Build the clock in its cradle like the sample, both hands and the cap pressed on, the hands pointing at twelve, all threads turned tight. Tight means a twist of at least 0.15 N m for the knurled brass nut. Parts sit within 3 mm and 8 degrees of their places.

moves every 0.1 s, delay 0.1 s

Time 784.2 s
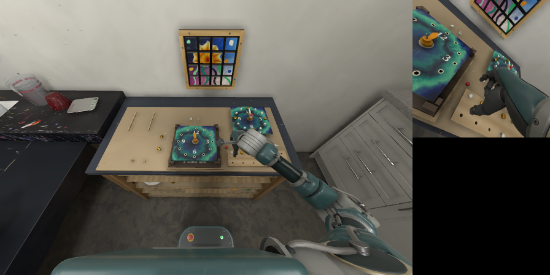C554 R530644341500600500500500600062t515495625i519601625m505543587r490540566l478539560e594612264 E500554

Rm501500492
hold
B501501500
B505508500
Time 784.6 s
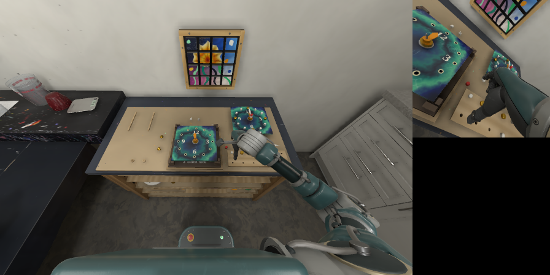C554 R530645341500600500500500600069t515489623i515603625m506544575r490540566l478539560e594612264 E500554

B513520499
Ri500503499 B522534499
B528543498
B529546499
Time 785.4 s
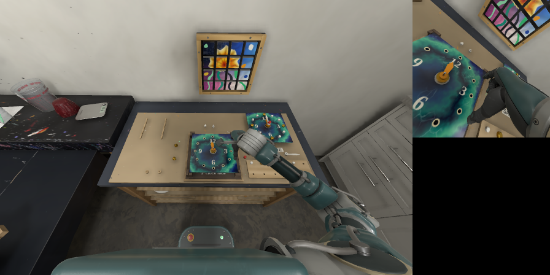C554 R531645341501600500500500600071t515488623i515605624m506543574r490540566l478539560e596612263 E500554

hold
hold
hold
hold
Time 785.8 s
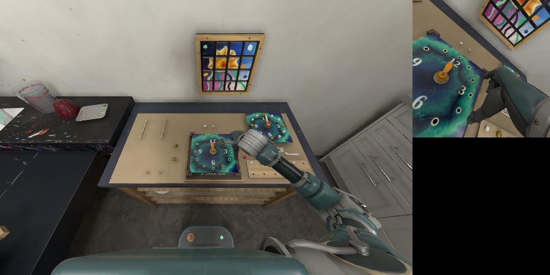C554 R531644341500600500500500600071t515488623i515605624m506543574r490540566l478539560e594612264 E500554

hold
hold
hold
hold
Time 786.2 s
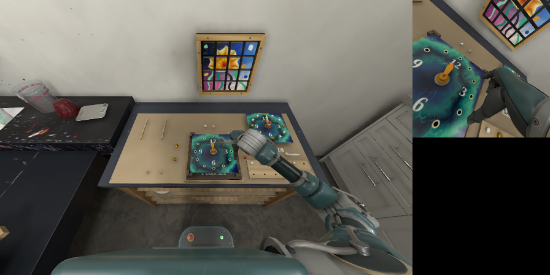C554 R530645341500600500500500600071t515488623i515605624m506543574r490540566l478539560e594612264 E500554

hold
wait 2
R496498499500496500500t501511502i500495502
R493497499500492500500t501515501i500489501
R491496499500489500500t500515497i500489501
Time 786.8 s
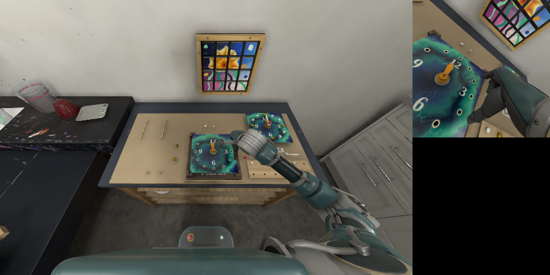C554 R530644341500600500496500600063t515494624i515602625m506543574r490540566l478539560e594612265 E500554

R489496499500488500500t500511492i500489496
R488495498500486500500t500512484i500488488
R487495498500484500500t501509486i501487483
R486494498500483500500t501511491i501489487
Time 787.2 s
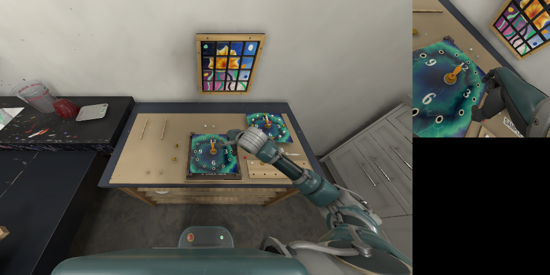C554 R526643341500600500481500598039t516511616i515586620m506543574r490540566l478539560e595611266 E500554

R486495499500483500500t500504496i501491494
R486494499501484500500t500503499i500497499
R486495498500484500500t499500500
R486494498500483500500t500503499i500497499m500500499r500500499l501501499
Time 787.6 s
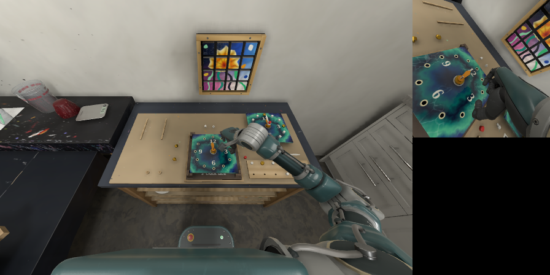C554 R521641341501600500458500591024t516519606i517573608m506543574r490540566l478539560e596608269 E500554

R486494499500483500500t500501500i500498500m499500500r499500500l501500500
R486494499500484501500i500498500m499500500r499500500
R486495498500484501500t501504499i501496499m500500498r500500498l500500499
R486496498500484500500t500501500i500499500m501500500r501500500l500501500
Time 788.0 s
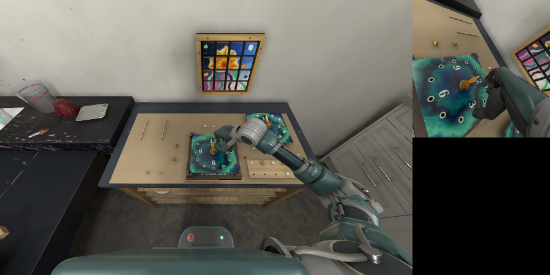C554 R515639340500600500438500578022t516521606i517572608m506543574r489540566l479539559e595606273 E500554

R487497499500484500500t500501500i500501500l500500501
R488499499500485500500r500500501l500500501
R489502499500487500500
R490505498500490500500
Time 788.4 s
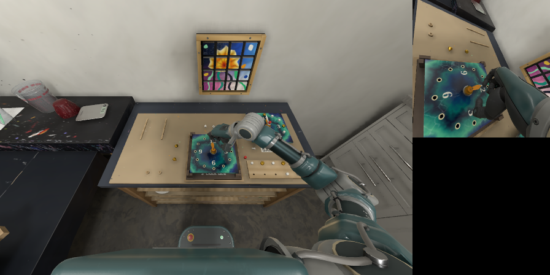C554 R510637340500600500422500562020t516522606i517571607m507543574r490540566l479539560e594604277 E500554

R492507498500491500500
R494509499500493500500
R496510499500496500500
R498507499500498500500
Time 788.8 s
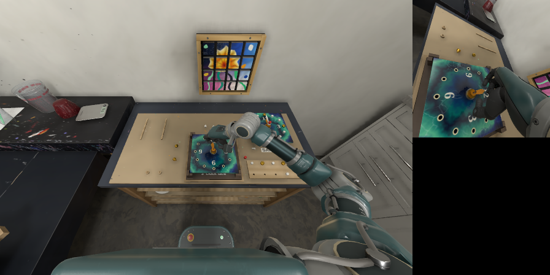C554 R507640340500600500414500551020t516523606i517571607m507543574r490540566l478539560e592605279 E500554

hold
R499499499
hold
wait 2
R498506498500499500500t500501500i500499500
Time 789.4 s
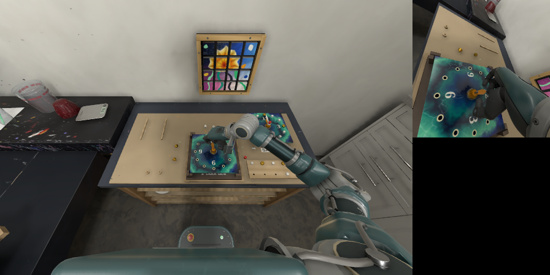C554 R507642340500600500413500550020t516523606i517571607m507543574r490540566l478539560e592605278 E500554

R497513498t500504499i500496499m500500499r500500499l500500499
R497518498500499500500t500501500i500499500m499500500r500501500l501500500
R497517499t501504499i501497499m500500499r500500499l501500499
R498514498t501499501i500501501m500500501r500500501l500500501
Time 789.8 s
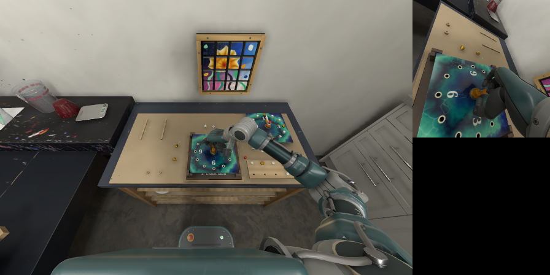C554 R506648340500600500413500549016t517525606i517569607m506543574r490540565l479539559e591608277 E500554

R499511499t500499501
R500506499
hold
hold
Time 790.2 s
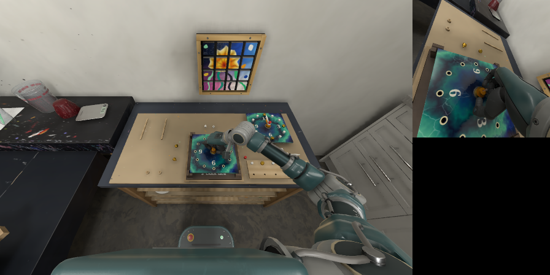C554 R506651340500600500413500549017t517524607i517570608m506543574r490540566l478539560e591608276 E500554

R499500499
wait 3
R499499499500499500500t501505500i501495500
hold
R499499499500499500500i500495500
R499500499500499500500t500498500i499500500
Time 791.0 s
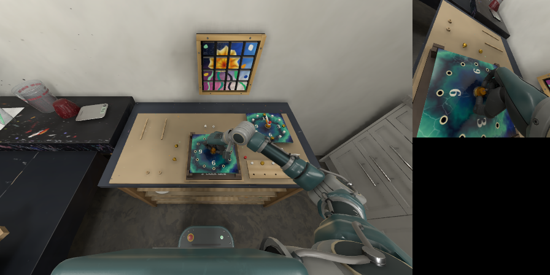C554 R506651339500600500412500548012t518528607i518566608m506543574r490540566l478539560e591608276 E500554

Rt500501498i500497498m500500499r500500499l501500499
R499500499500498500500t500503498i501495498m500500497r500500497l501500497
R499500499500494500500t500502499i501496499
R499499500500489500500t500504499i501495499m500500497r500500497l500500497
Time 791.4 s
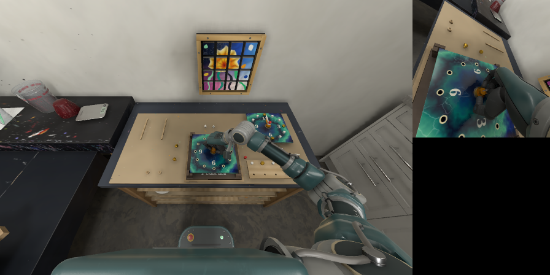C554 R506651339500600500410500544012t518528606i518565607m506543572r490540564l479539558e591608277 E500554

R499500500501480499500t500505498i501494498m500500497r500500497
R499500500501471499500m500500497l500500498
R498500499500466500500t500506497i501493497m500500497r500501498l500501498
R498500499500466500500
